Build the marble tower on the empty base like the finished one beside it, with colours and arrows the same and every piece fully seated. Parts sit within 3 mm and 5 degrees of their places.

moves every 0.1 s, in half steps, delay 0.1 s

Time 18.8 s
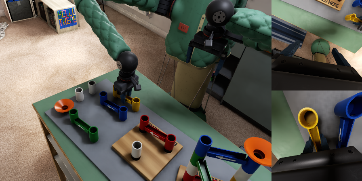C541 R496680437500600500432500427023e432579536 L568620426500600500421500561110e688589397

R527470490498520501500
R560438474498546501500
R591408455500570500500e563442433
R604388436500584500500e583428421
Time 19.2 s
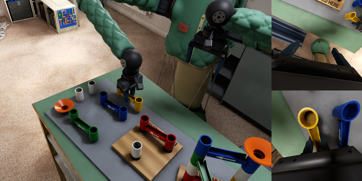C541 R507669431500600500413500451023e439571529 L568620426500600500421500561110e689589397

R605386423500590500500e596428417
R591402410500590500500e600444416
R574424398499592498500e604460411
R551456385497592500500
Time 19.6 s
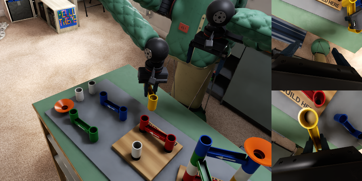C541 R525651415500600501400500506023e459556513 L569620426500600500421500561110e688589397

R531480375497594500500
R509494371498594501500
R488498371498592501500
R472508378498590501500
